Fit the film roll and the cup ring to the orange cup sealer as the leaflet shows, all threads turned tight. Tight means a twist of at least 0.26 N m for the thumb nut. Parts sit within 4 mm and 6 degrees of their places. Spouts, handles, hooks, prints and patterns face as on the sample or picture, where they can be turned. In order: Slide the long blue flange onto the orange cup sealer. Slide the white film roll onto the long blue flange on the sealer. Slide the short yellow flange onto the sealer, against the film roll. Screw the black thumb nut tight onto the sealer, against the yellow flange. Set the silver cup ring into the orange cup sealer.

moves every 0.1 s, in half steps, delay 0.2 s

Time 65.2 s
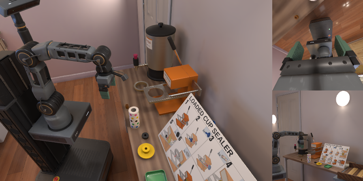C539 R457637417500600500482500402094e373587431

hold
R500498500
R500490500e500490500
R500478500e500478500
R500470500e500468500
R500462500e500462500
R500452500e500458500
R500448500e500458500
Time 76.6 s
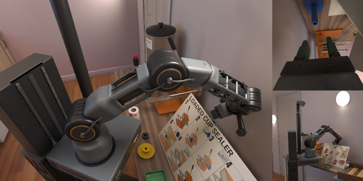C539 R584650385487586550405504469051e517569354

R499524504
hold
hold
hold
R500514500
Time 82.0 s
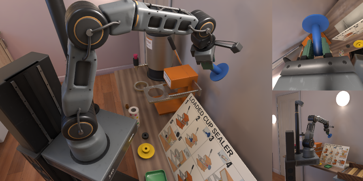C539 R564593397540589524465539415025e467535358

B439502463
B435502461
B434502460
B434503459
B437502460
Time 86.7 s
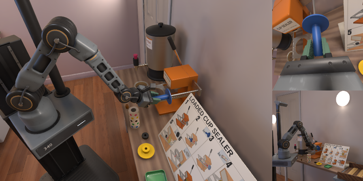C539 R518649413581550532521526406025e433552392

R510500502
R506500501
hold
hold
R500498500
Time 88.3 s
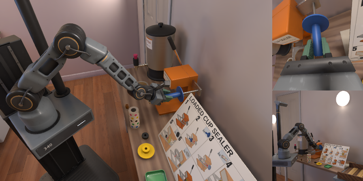C539 R535649417580550532521526406025e440560394

R565498513
R547498510
R531498507
R520498504
R512500502
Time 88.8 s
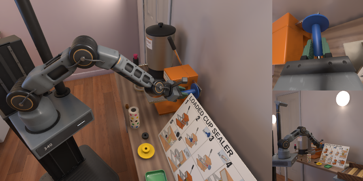C539 R554649421580550532521526406025e448571396

hold
hold
hold
R500500500500500500516
hold
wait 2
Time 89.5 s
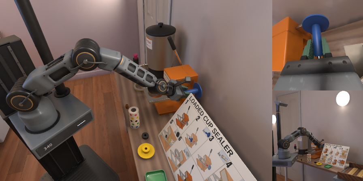C539 R556649422580550532521526406025e449574396

hold
hold
hold
hold
R481496494
R460490488
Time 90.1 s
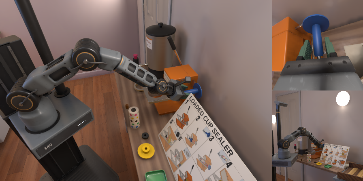C539 R557649422580550532521526406041e449574396

R435482480
R417480477500500502500
R418488483494502509500
R426498491487502516500
R435508499479502522500
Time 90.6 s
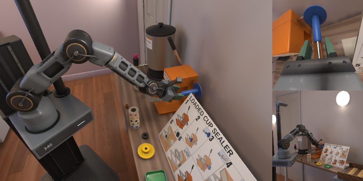C539 R543646418580551532521526406041e442563394

R439512500474502525534
R439516498473502529500
R442518494473500531500
R445518489475500532500
R444520484479500532500
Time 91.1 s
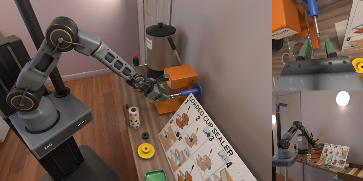C539 R525648416568570519515512402041e433552396

R442520482482500535500
R442518484484498536500
R441516488486496536500
R441514490490496537500
R442512494492494537500
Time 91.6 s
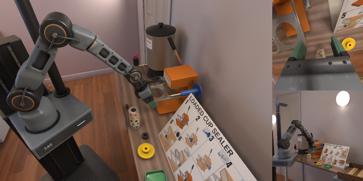C539 R510653412543590504515497401075e429549397

R441510498494492538500
R439512500497492536500
R441514500500494531500
R453522500502496521500
R467526501501496513500
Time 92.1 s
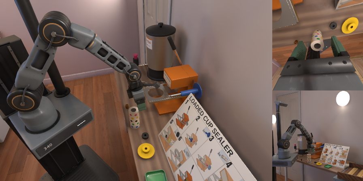C539 R494656411511599499522497403075e428549397

R484518501
hold
R498500500
hold
R500502500
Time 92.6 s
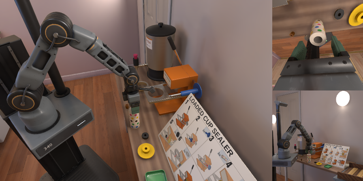C539 R486661411500600500525500403075e429549398

R500512500
R498526500
R498538500
R498542500500500500483
R500536500
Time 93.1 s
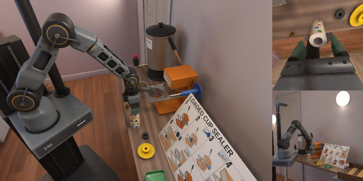C539 R486663411500600500525500403075e431551398

R500526500
R498514500
hold
hold
R500498498500500500487
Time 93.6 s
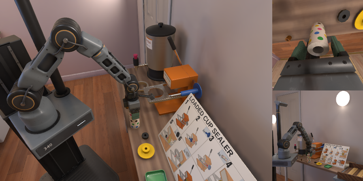C539 R485672411500600500525500403069e435555399

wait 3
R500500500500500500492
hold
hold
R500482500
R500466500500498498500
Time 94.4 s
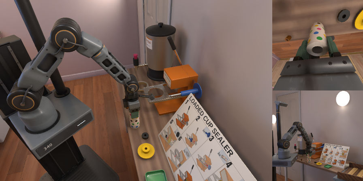C539 R485672411500600500525500403053e435555399

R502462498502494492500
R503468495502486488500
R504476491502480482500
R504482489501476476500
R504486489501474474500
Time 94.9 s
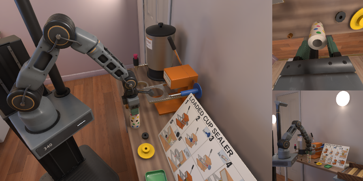C539 R486665410505600501530500405054e430550398

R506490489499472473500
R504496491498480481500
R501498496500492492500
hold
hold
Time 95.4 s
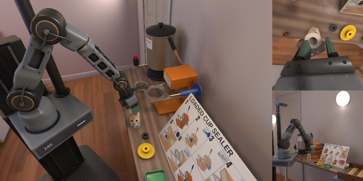C539 R487661408525597505550491414045e425545395

R500500500500500500503
hold
R500500500500500500531
hold
hold
hold
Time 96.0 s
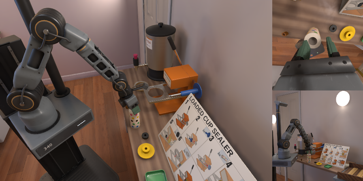C539 R487661408526596505550491414054e425545395

hold
hold
R500500502500502502500
R499498506501504506500
R498498510499508514500
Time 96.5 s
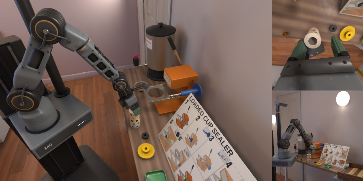C539 R487661408526596505550491414076e425545395

R498500512498512520500
R497506514499516524500
R496508511499520524500
R496510507497518522500
R497510504497512516500
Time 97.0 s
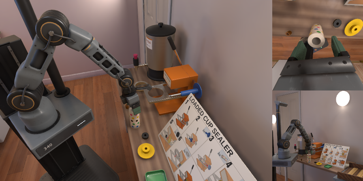C539 R486662411510599502541498409076e427547397

R498518502498508510500
R500532500
R500538500500502502483
R500534498500500500500
R500522500
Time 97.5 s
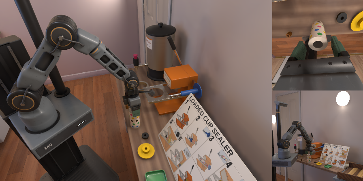C539 R486668411500600500533500406076e432552399

R500510500
R500502500
hold
R498500500500500500488
hold
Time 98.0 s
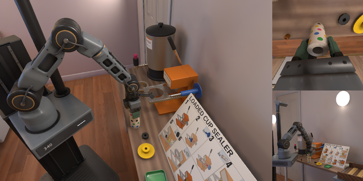C539 R486672411500600500533500406059e435555399

hold
hold
R500500500500500500492
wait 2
R500482500
R500466500500498500500
R502462498501494494500
R503470495502488488500
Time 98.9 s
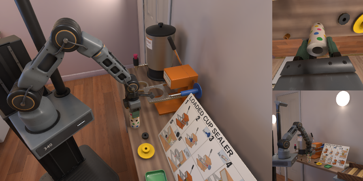C539 R486671411500600500533500406053e435555399

R508478489502482482500
R511484486503478476500
R511488488501474474500
R510488490499474473500
R510486490499474475500
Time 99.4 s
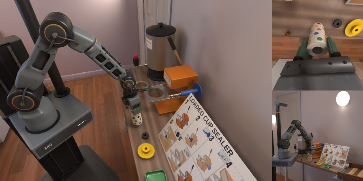C539 R487664409513599503545496411053e429549397

R510486490497474475500
R510488492496476473500
R509488494496476473500
R510486492494476472500
R510486490492476472500
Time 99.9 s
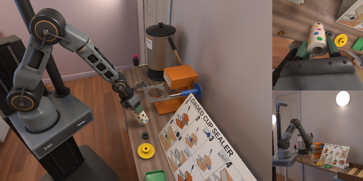C539 R490661407536593506562481424053e424545395

R508488489491478474500
R508486491489480473500
R510484492488480471500
R510486492488480471500
R508486491487480473500
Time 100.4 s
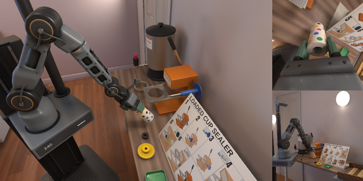C539 R493657405557582510569459441053e422544393

R508486491485482472500
R508486491483484472500
R509486494483484472500
R509484496483484472500
R509484496481486472500
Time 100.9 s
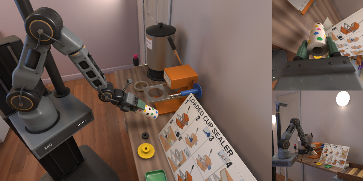C539 R495654403573567511565436459053e423544392

R508486502481486472500
R507488508481484472500
R505492513481484472500
R503496513481486472500
R503498513481488472500
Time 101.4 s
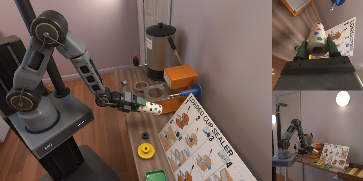C539 R498650402588546514548414483053e427547392

R503498513481488472500
R505498513480488469500
R507498514480490469500
R510496512479492471500
R512496513479494471500
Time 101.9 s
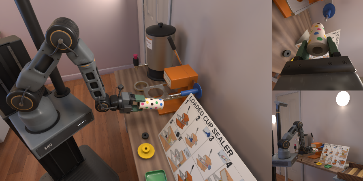C539 R499649406595524518524403505053e435554395

R514496511481494472500
R518498510484496476500
R521498508491498484500
R521496508496498491500
R513498505497500495500
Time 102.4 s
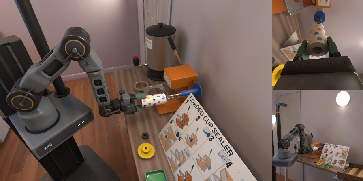C539 R503649409598504521499403523053e443563397

hold
hold
R500498498
R502498498
R518498502
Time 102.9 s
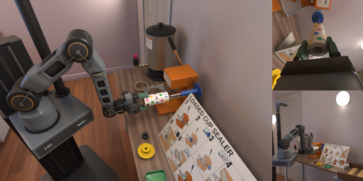C539 R506649410598500522495404526053e444565398

R535498507
R553498511
R565498513
R559498512
R545498509
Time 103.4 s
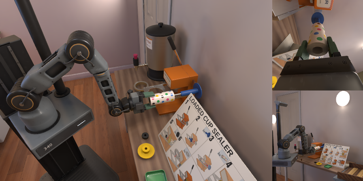C539 R515649412598500522495403526053e445566398

R537498508
R535498507
R541500509
R550498513
R562498515
